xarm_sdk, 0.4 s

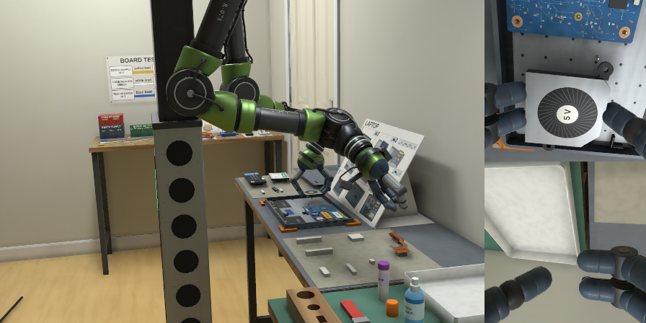R 346 -349 972, 52 -25 -82, 7 97 -25, 18, tips 0 -18 130, 12 17 131, -12 17 131. L 336 287 840, 2 1 -100, -100 0 -2, 54, tips 0 36 137, 12 -35 138, -12 -35 138. Base. Camera -182 -1409 1327, 16 97 -20, 98 -17 -4
right.set_servo_cartesian([346.2, -349.3, 972.2, -163.2, 31.2, -175.2])
right.set_gripper_position(123)
right.move_thumb(0.0, -18.4, 129.8)
right.move_index(11.5, 16.9, 130.6)
right.move_middle(-11.5, 16.9, 130.5)
left.set_servo_cartesian([335.8, 286.7, 839.5, -178.8, 0.3, -90.2])
left.set_gripper_position(366)
left.move_thumb(0.0, 36.0, 136.7)
left.move_index(11.5, -35.3, 137.7)
left.move_middle(-11.5, -35.4, 137.9)
base.move(0.0, 0.0, 0.0)

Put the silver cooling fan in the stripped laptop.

right.set_servo_cartesian([346.2, -349.4, 972.2, -163.2, 31.2, -175.2])
right.move_thumb(0.0, -18.4, 130.5)
right.move_index(11.5, 16.6, 130.5)
right.move_middle(-11.5, 16.6, 130.4)
left.set_servo_cartesian([337.2, 285.2, 817.0, -179.2, 0.8, -89.4])
left.set_gripper_position(265)
left.move_thumb(0.0, 31.1, 135.7)
left.move_index(11.5, -32.3, 137.1)
left.move_middle(-11.5, -31.7, 137.0)
